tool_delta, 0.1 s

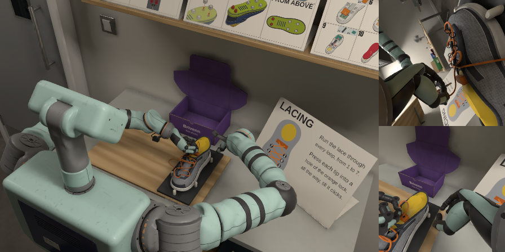R 113 999 1025, -52 84 19, 47 10 87, 3, tips 15 28 91, 15 51 92, 5 36 62. L 34 1000 1037, 86 43 28, -31 2 95, 0, tips 15 -32 90, 16 -44 92, 5 -38 53. Base. Camera 1150, 0 65 76, 100 0 0

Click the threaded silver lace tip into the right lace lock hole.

R500500500500500500499t500500500i500500500m500500500 L502499501500500500500t501495498i501505498m500500500 B500500500
